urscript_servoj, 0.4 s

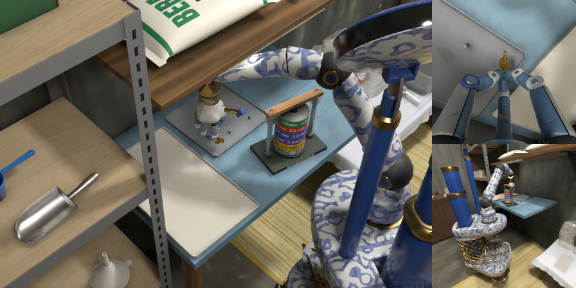R joints -40 34 27 75 -16 76 -55, 340 451 814, 0 -3 -100, -54 84 -2, 0, tips 0 -8 146, 6 5 147, -5 3 145. Torso joints 299. Base. Camera -827 715 2091, 65 -16 -74, -23 -97 0
servoj([-0.6971, 0.5962, 0.4785, 1.3067, -0.2712, 1.3193, -0.9634])
rq_move(255)
set_thumb([0.000, -0.008, 0.146])
set_index([0.006, 0.005, 0.147])
set_middle([-0.005, 0.003, 0.145])
set_torso([0.299])
set_base([0.000, 0.000, 0.0000])

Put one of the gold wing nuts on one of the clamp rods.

servoj([-0.7780, 0.2702, 0.3992, 1.6435, -0.1221, 1.2561, -0.2652])
rq_move(219)
set_thumb([0.001, 0.013, 0.133])
set_index([-0.019, -0.015, 0.125])
set_middle([0.017, -0.009, 0.128])
set_base([0.000, 0.000, 0.0001])
